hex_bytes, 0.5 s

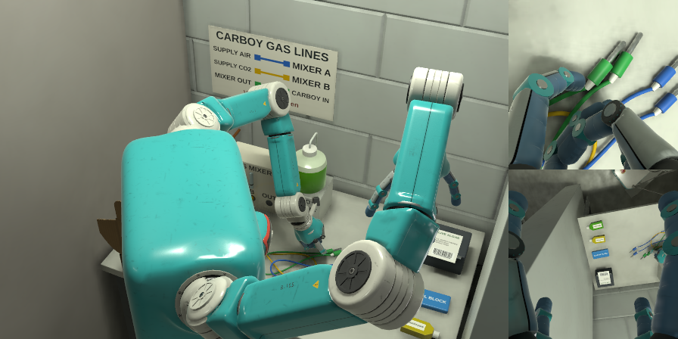R 248 718 789, 0 100 0, -17 0 99, 126, tips 0 -73 123, 72 0 123, 0 72 123, -72 0 123. L 174 1386 1349, 44 89 14, 84 -46 28, 0, tips 0 -23 80, 19 0 123, 0 5 96, -19 0 123. Base. Camera 1426, -1 63 78, 100 2 0

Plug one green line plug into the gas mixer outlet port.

8008008008008008000008008008008008008008008008008008008008178318758047F181CFFF800800800800800800800800800800800800800800800
